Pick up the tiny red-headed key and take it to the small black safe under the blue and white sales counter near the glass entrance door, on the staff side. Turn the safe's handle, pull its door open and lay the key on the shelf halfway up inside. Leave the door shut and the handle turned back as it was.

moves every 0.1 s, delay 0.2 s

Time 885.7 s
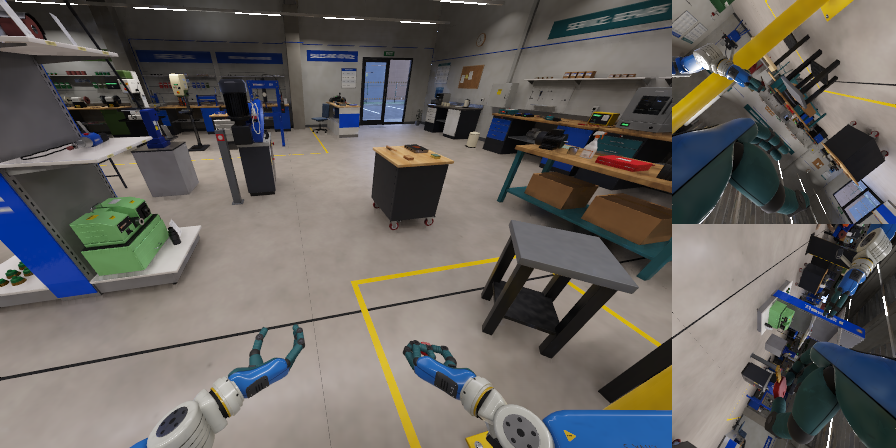C532 R553634328517534593402500518011t517527607i518564608m506544567e631564258 L466624328500509600400500500059t515490625i521416626m504416625e383611221 E500532

B535501501
B539501501
B542501501
B545501501
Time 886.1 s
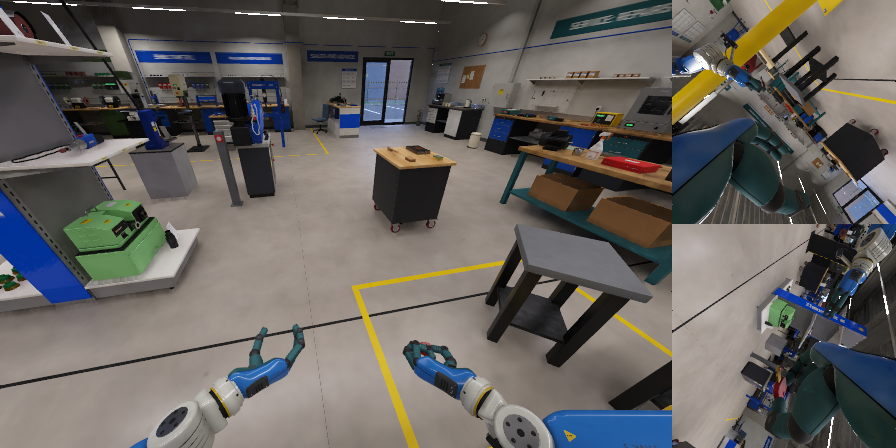C532 R553634328517534593402499518011t517527607i518564608m506544567e631564257 L466624328500509600400500500059t515490625i521416626m504416625e383611221 E500532

B548501501
B550500501
B553501501
B556501501
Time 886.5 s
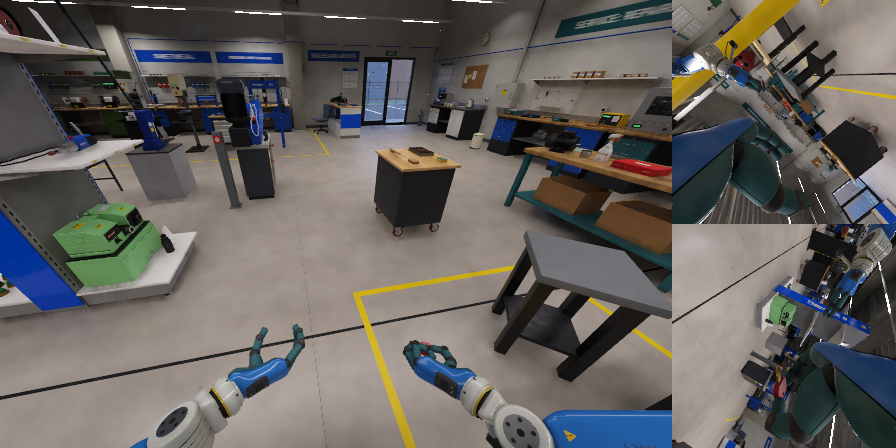C532 R553634327517534592402500518011t517527607i518564608m506544567e631564256 L466624328500509600400500500059t515490625i521416626m504416625e383611220 E500532

B559501501
B561501502
B563501502
B564501501
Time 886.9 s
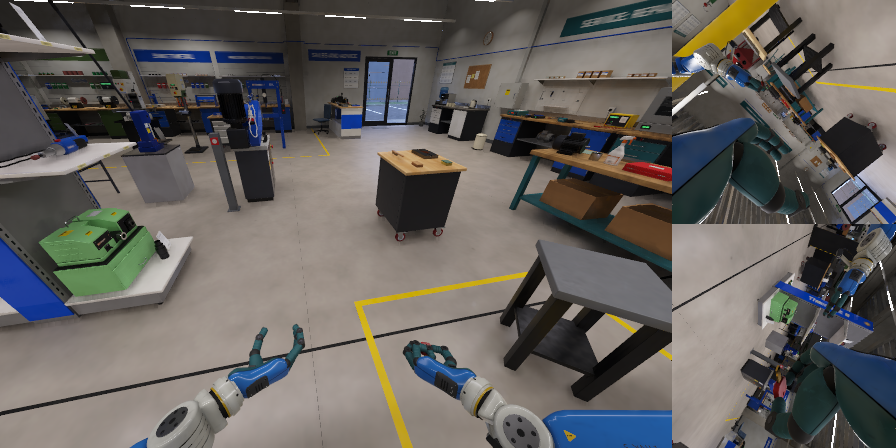C532 R553634328517534592402500518011t517527607i518564608m506544567e631564259 L466624328500509600400500500059t515490625i521416626m504416625e383611223 E500532

B568501501
B570502502
B571502502
B572501502
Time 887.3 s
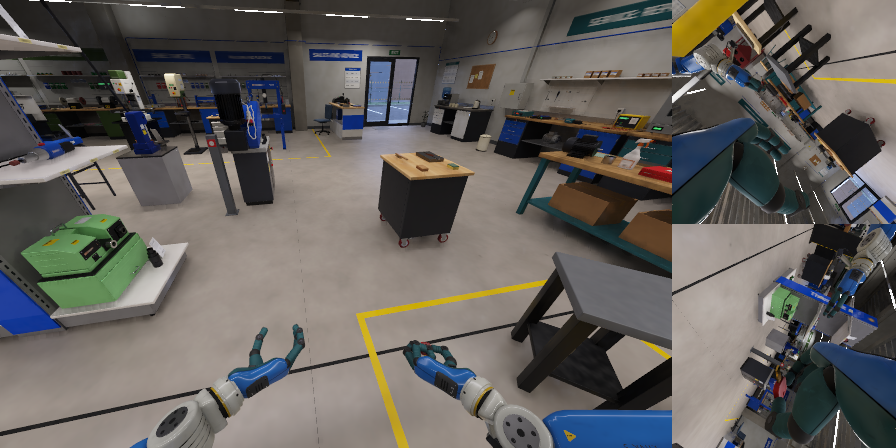C532 R553634328517534593402499518011t517527607i518564608m506544567e631564256 L466624328500509600400500500059t515490625i521416626m504416625e383611219 E500532

B573501502
B575501501
B576502501
B577501502
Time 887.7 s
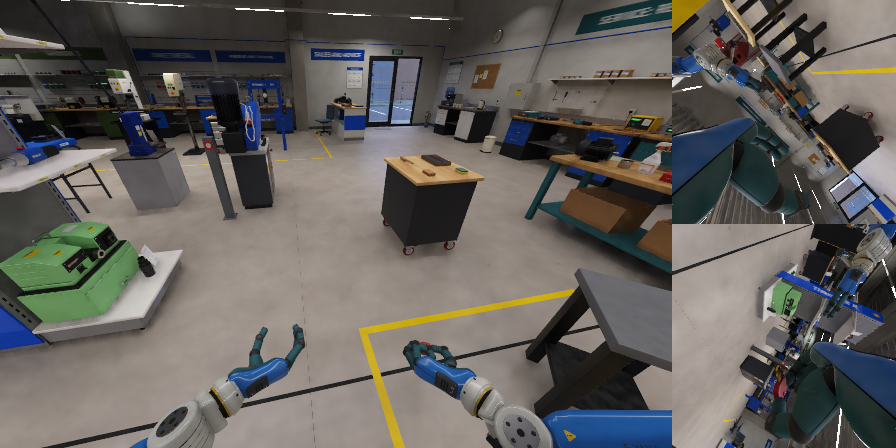C532 R553634327517534593402500518011t517527607i518564608m506544567e631564255 L466624328500509600400500500059t515490625i521416626m504416625e383611219 E500532

B579502502
B579501502
B579502502
B578501502
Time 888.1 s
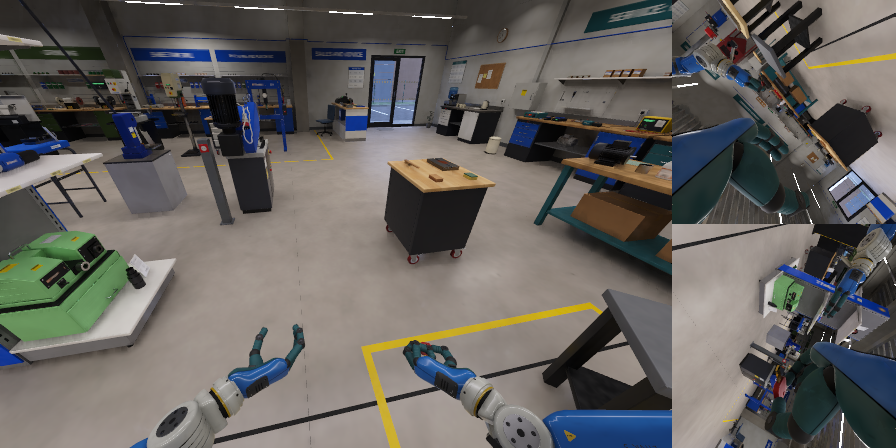C532 R553634327517534592402499518011t517527607i518564608m506544567e631564255 L466624328500509600400500500059t515490625i521416626m504416625e383611218 E500532

B580502502
B580501502
B579501501
B578501501
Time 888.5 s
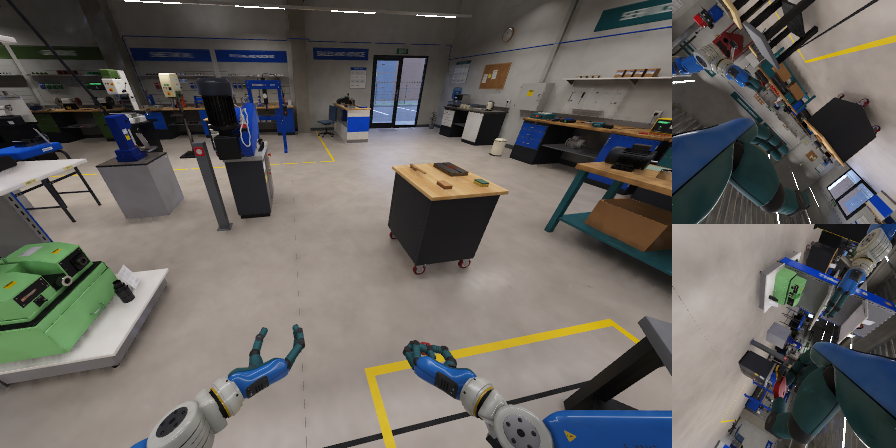C532 R553634327517534593402499518011t517527607i518564608m506544567e631564255 L466624328500509600400500500059t515490625i521416626m504416625e383611218 E500532

B578502502
B577502502
B576501502
B574501502
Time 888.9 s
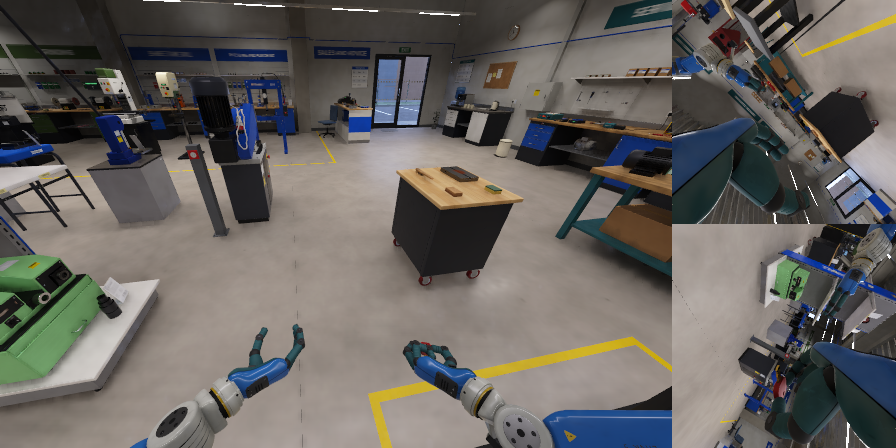C532 R553634327517534592402499518011t517527607i518564608m506544567e631564255 L466624328500509600400500500059t515490625i521416626m504416625e383611218 E500532

B574502502
B572502501
B570501501
B569501502
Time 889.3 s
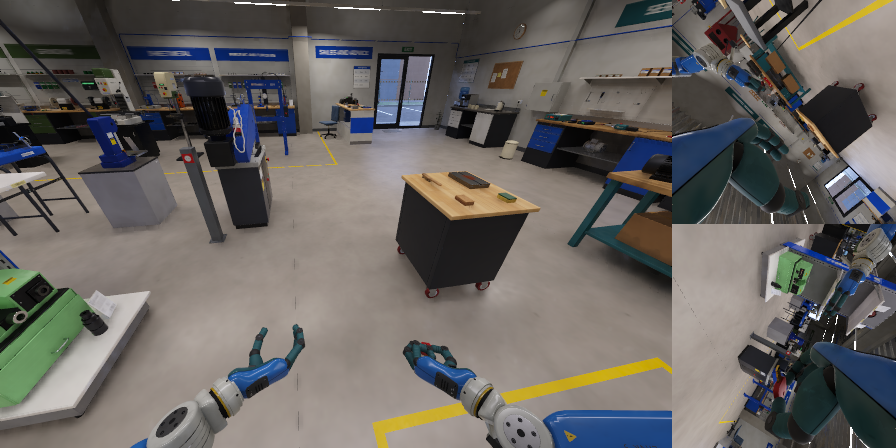C532 R553635327517534592402499518011t517527607i518564608m506544567e631564255 L466624328500509600400500500059t515490625i521416626m504416625e383611218 E500532

B566501502
B565501501
B562501501
B560501501
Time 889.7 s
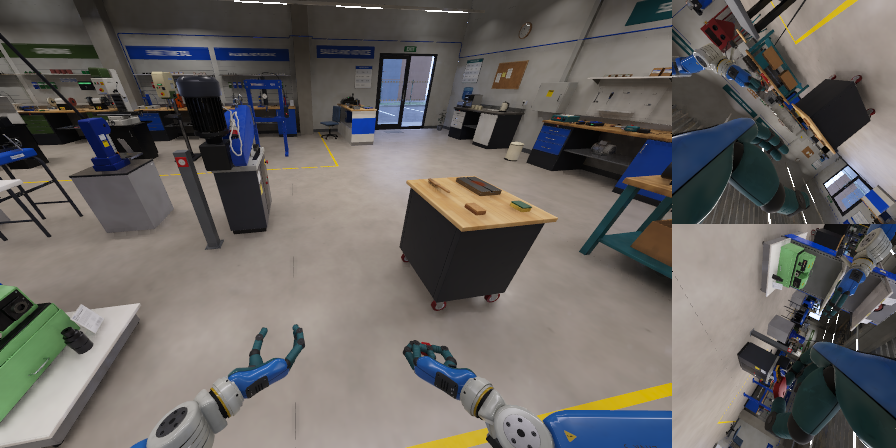C532 R553634327517534592402500518011t517527607i518564608m506544567e631564255 L466624328500509600400500500059t515490625i521416626m504416625e383611219 E500532

B558501502
B556501502
B553501501
B550501501
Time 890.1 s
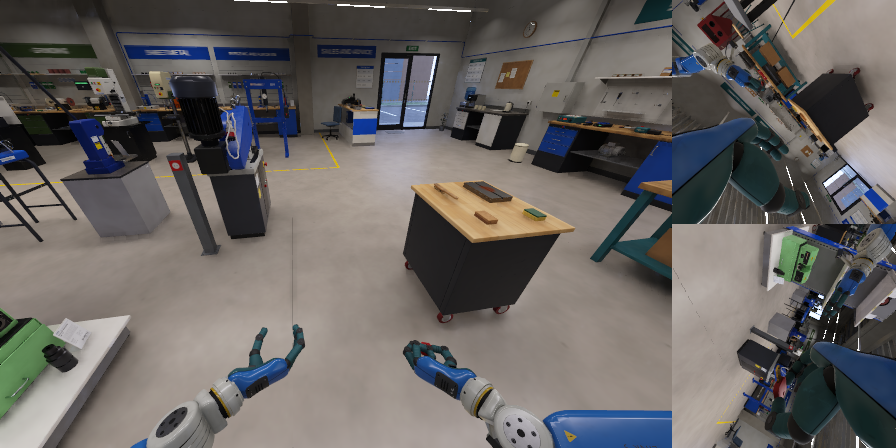C532 R553634327517534592402500518011t517527607i518564608m506544567e631564255 L466624328500509600400500500059t515490625i521416626m504416625e383611219 E500532

B547501501
B544501501
B540501501
B537501501
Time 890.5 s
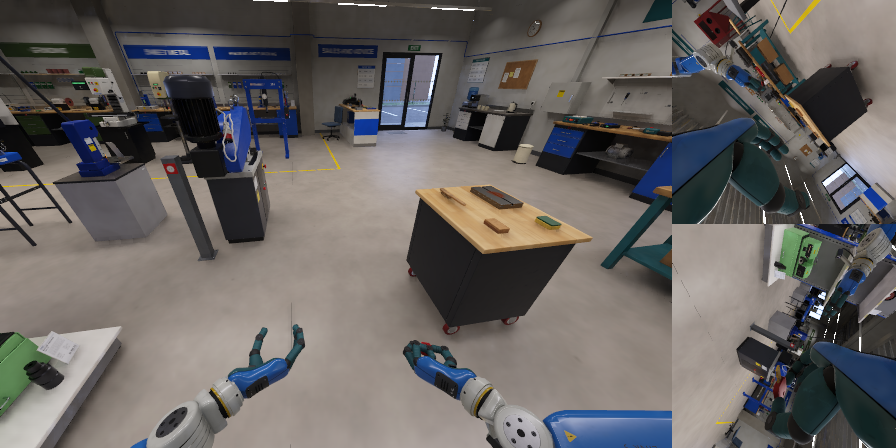C532 R553634327517534592402500518011t517527607i518564608m506544567e631564258 L466624328500509600400500500059t515490625i521416626m504416625e383611222 E500532

B534500501
B530500500
B527500500
B524501501
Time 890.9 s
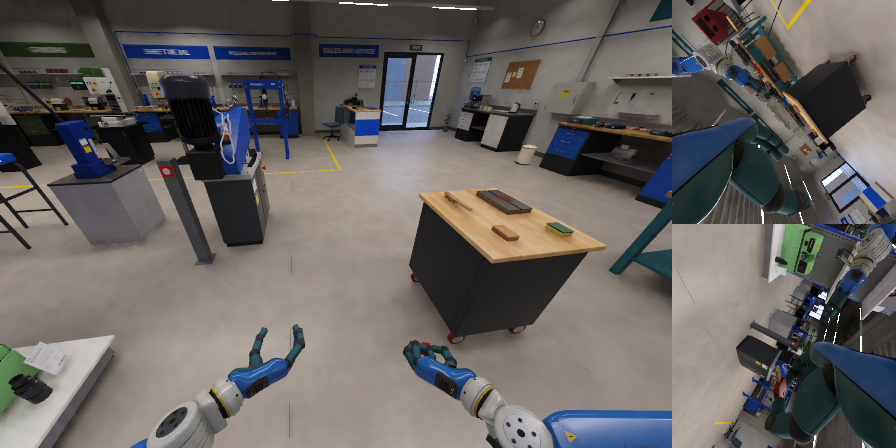C532 R553634327517534592402500518011t517527607i518564608m506544567e631564257 L466624328500509600400500500059t515490625i521416626m504416625e383611220 E500532

B521501501
B517500500
B513500500
B509500500
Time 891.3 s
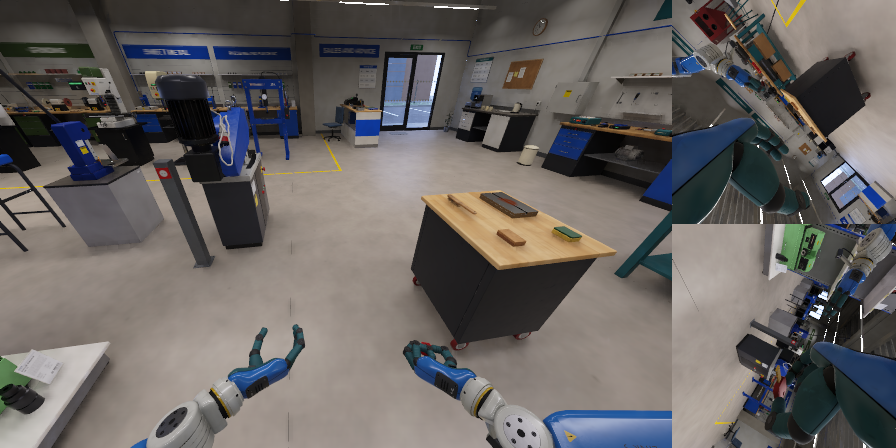C532 R553634327517534592402499518011t517527607i518564608m506544567e631564258 L466624328500509600400500500059t515490625i521416626m504416625e383611222 E500532

B505500500
B502500500
B502500500
B505500500
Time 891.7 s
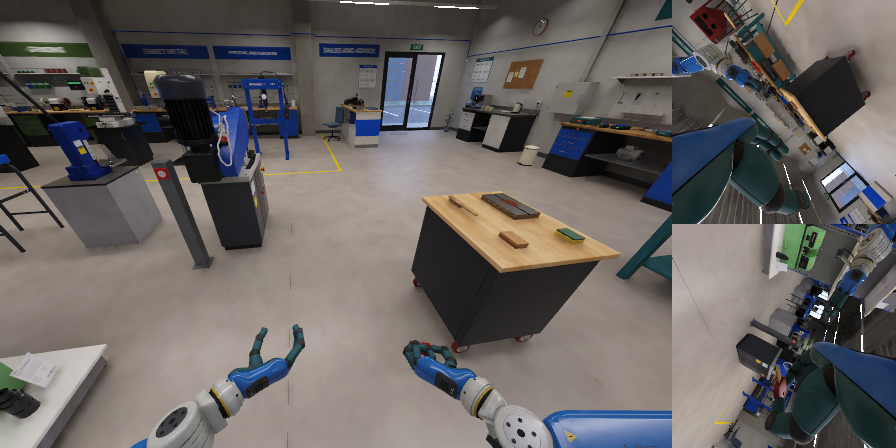C532 R553634327517534592402500518011t517527607i518564608m506544567e631564258 L466624328500509600400500500059t515490625i521416626m504416625e383611222 E500532

B509500500
B513500500
B516500500
B519500500
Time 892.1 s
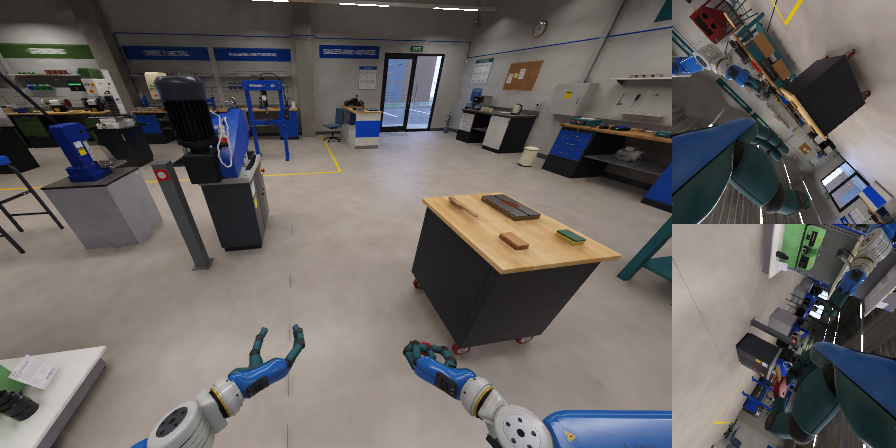C532 R553634328517534593402500518011t517527607i518564608m506544567e631564259 L466624328500509600400500500059t515490625i521416626m504416625e383611222 E500532

B523500500
B526500501
B529500501
B533500500
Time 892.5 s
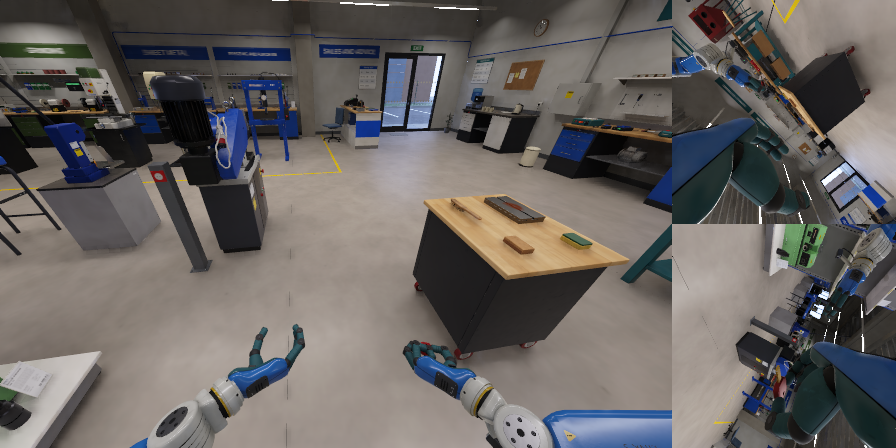C532 R553634328517534593402500518011t517527607i518564608m506544567e631564258 L466624328500509600400500500059t515490625i521416626m504416625e383611222 E500532

B537500500
B540500500
B543500500
B546500500
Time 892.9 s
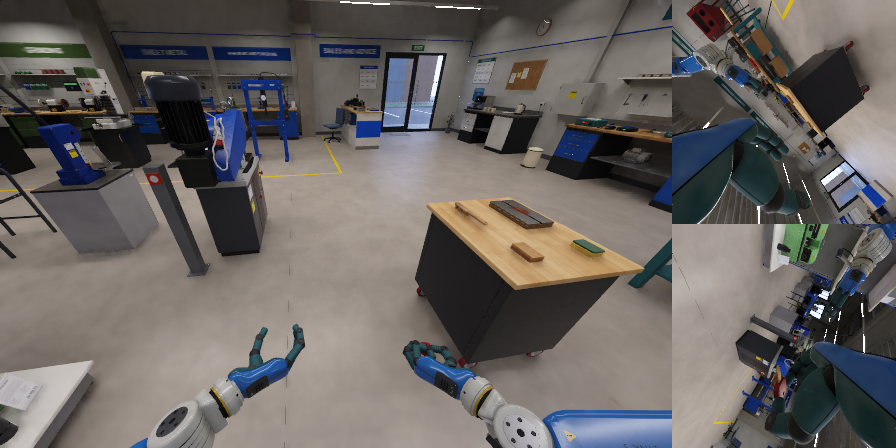C532 R553634328517534593402500518011t517527607i518564608m506544567e631564259 L466624328500509600400500500059t515490625i521416626m504416625e383611223 E500532

B548500500
B551500500
B554500501
B557500501
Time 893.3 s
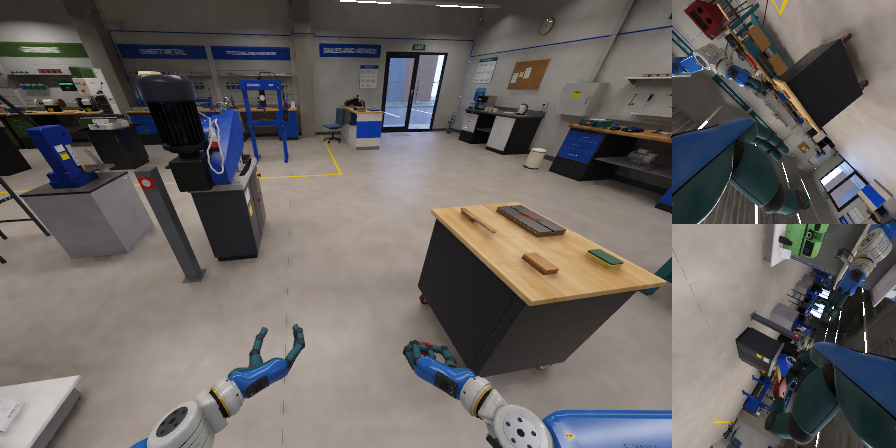C532 R553634328517534593402500518011t517527607i518564608m506544567e631564257 L466624328500509600400500500059t515490625i521416626m504416625e383611220 E500532

B559500500
B561500500
B563500500
B566500500
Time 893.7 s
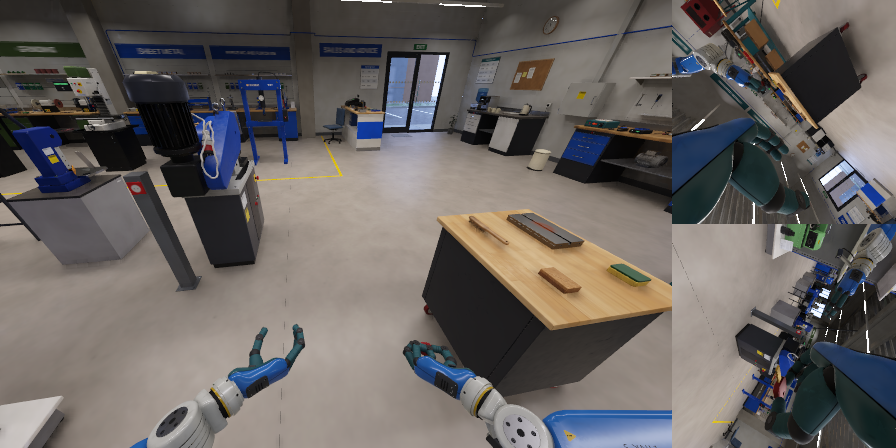C532 R553634327517534592402500518011t517527607i518564608m506544567e631564256 L466624328500509600400500500059t515490625i521416626m504416625e383611219 E500532

B568500501
B570499501
B571499500
B572500500
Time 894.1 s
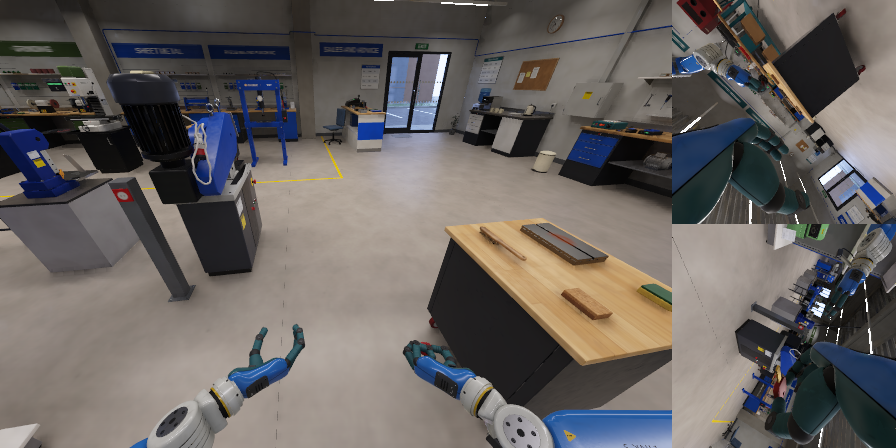C532 R553634328517534593402500518011t517527607i518564608m506544567e631564255 L466624328500509600400500500059t515490625i521416626m504416625e383611219 E500532

B574500501
B575500501
B576500500
B578500500
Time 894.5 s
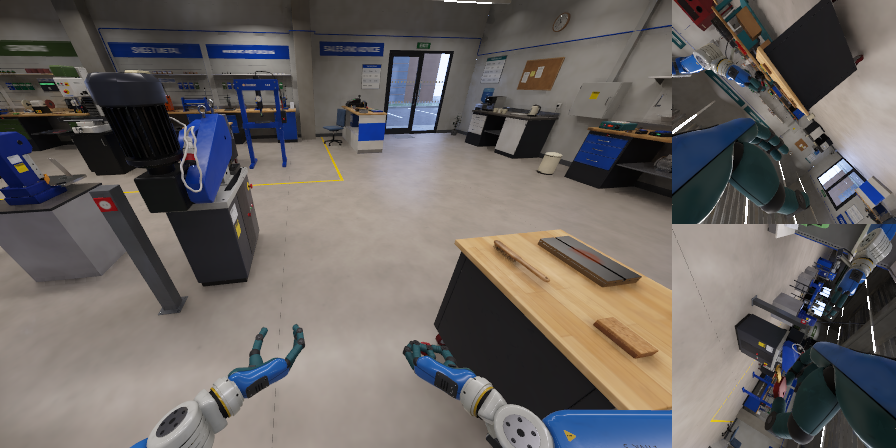C532 R553634328517534593402499518011t517527607i518564608m506544567e631564255 L466624328500509600400500500059t515490625i521416626m504416625e383611219 E500532

B578500500
B579500501
B578500501
B580500500
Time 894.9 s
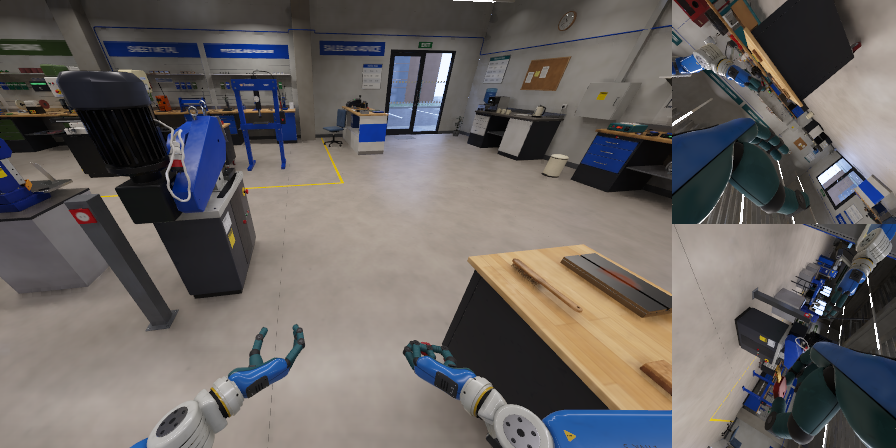C532 R553634327517534592402500518011t517527607i518564608m506544567e631564255 L466624328500509600400500500059t515490625i521416626m504416625e383611218 E500532

B580500500
B579500500
B579499501
B578500501
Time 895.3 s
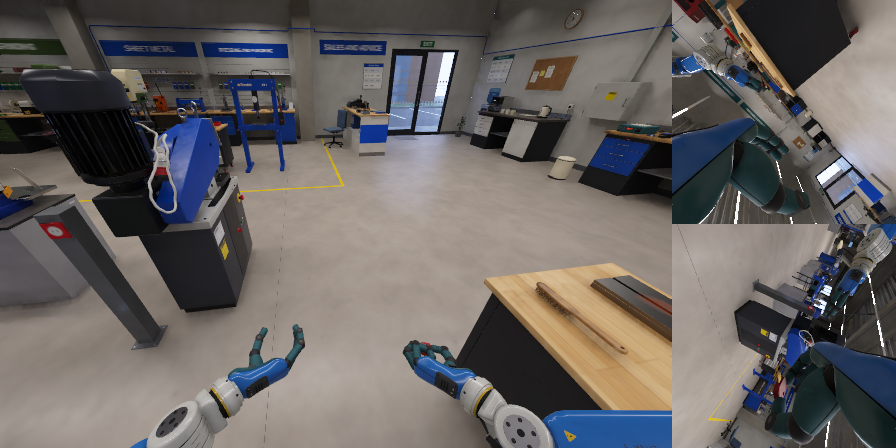C532 R553634327517534592402500518011t517527607i518564608m506544567e631564254 L466624328500509600400500500059t515490625i521416626m504416625e383611218 E500532

B578500500
B577500500
B577499501
B575500501
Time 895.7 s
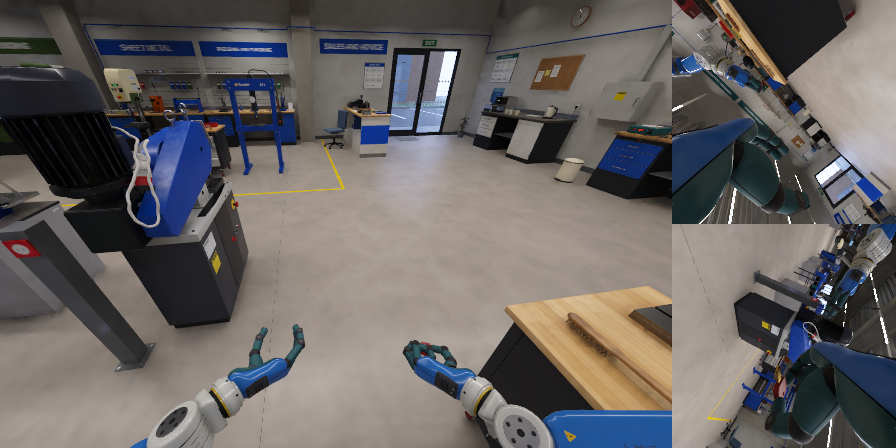C532 R553634327517534592402500518011t517527607i518564608m506544567e631564255 L466624328500509600400500500059t515490625i521416626m504416625e383611218 E500532

B574500500
B574500500
B571500500
B570500500
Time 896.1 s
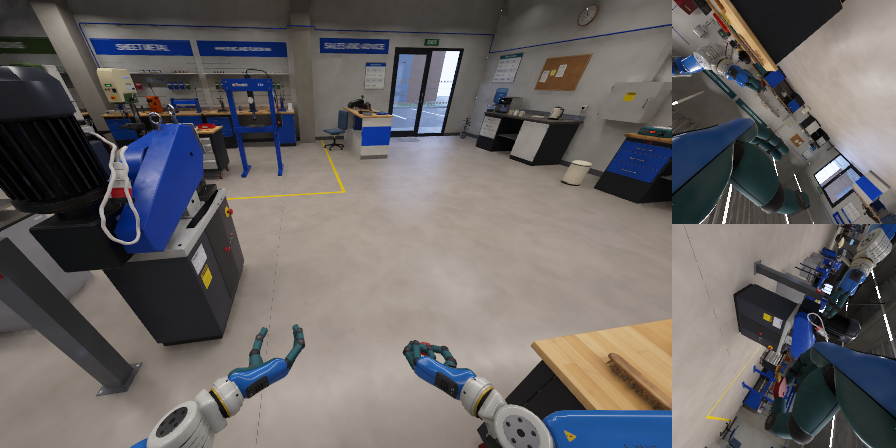C532 R553634327517534592402499518011t517527607i518564608m506544567e631564259 L466624328500509600400500500059t515490625i521416626m504416625e383611222 E500532

B569500501
B567500501
B564500500
B562500500
